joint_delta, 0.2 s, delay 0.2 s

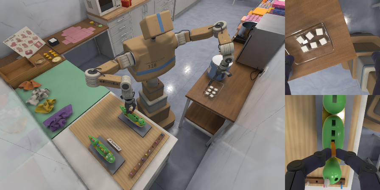R joints 128 61 -124 129 -79 12 44, 297 -375 1001, 1 -1 -100, -34 94 -1, 1, tips 0 -8 145, 0 10 146. L joints 123 38 -126 88 -76 26 -135, 431 358 1042, 0 0 -100, 0 -100 0, 126, tips 0 75 146, 0 -74 147. Torso joints 543. Base. Camera 851 -525 1915, -56 26 -79, 49 87 -7

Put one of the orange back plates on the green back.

R487518496480513502467499t500514492i500476487 B500500500
